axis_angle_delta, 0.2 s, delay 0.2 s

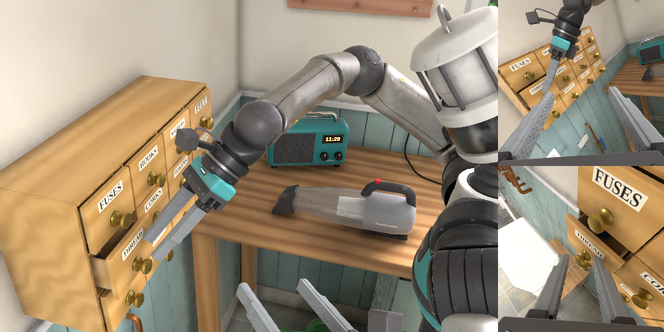R 444 267 341, 45 58 -68, 78 -62 -1, 35. L 244 292 355, 77 -63 -7, -62 -72 -31, 80. Camera 110 672 782, 36 -78 -52, -91 -42 1

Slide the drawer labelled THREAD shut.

right position: 2.1 0.2 0.0; rotation: 0.26 -0.87 -0.42 0.2; gripper: 3.5
left position: 0.0 0.0 0.0
